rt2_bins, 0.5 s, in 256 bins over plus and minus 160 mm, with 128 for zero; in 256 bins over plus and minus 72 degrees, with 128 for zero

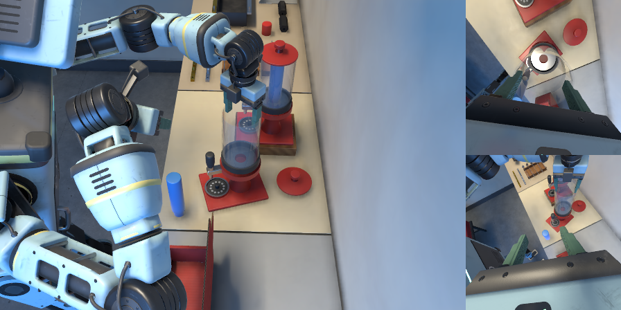R 331 -108 496, 37 57 -73, 84 -54 0, 65. L 572 38 317, 0 0 -100, 57 -82 0, 81. Base. Camera 330 -752 1106, 17 63 -76, 97 -26 1

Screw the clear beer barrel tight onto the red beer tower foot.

0 128 128 128 128 128 128 105 128 129 126 128 128 98 55 128 128 128
